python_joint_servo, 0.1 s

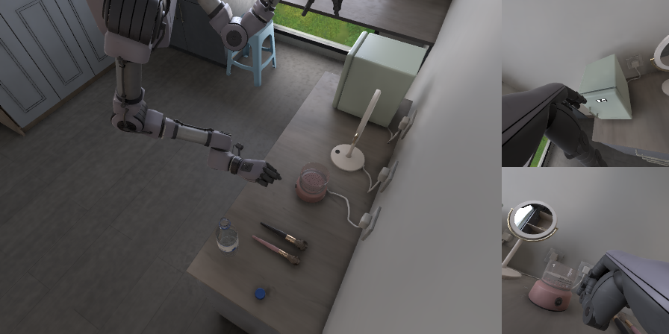R joints -26 -6 92 43 36 -31, 371 -301 70, 78 -25 -57, 44 -42 79, 0, tips 22 43 81, 20 46 124, 5 44 74, -11 40 66, -27 37 60. L joints 34 -16 110 -16 -106 -6, 555 198 383, 0 0 -100, -100 0 0, 96, tips 15 12 123, 26 -105 124, 5 -106 125, -16 -106 122, -40 -102 103. Torso joints 589. Base. Camera 248 -839 930, 3 57 -82, 100 -5 0
right.servo_j([-0.459, -0.113, 1.614, 0.752, 0.626, -0.548])
right.gripper.move(0.000)
right.move_thumb(0.022, 0.043, 0.081)
right.move_index(0.020, 0.046, 0.124)
right.move_middle(0.005, 0.044, 0.074)
right.move_ring(-0.011, 0.040, 0.066)
right.move_little(-0.027, 0.037, 0.060)
left.servo_j([0.585, -0.276, 1.928, -0.288, -1.854, -0.100])
left.gripper.move(0.096)
left.move_thumb(0.015, 0.012, 0.123)
left.move_index(0.026, -0.105, 0.124)
left.move_middle(0.005, -0.106, 0.125)
left.move_ring(-0.016, -0.106, 0.122)
left.move_little(-0.040, -0.102, 0.103)
torso.move(0.589)
base.move(0.000, 0.000, 0.000)

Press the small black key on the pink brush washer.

right.servo_j([-0.353, -0.099, 1.443, 0.722, 0.681, -0.491])
right.move_thumb(0.021, 0.044, 0.080)
right.move_index(0.020, 0.048, 0.124)
right.move_ring(-0.011, 0.040, 0.067)
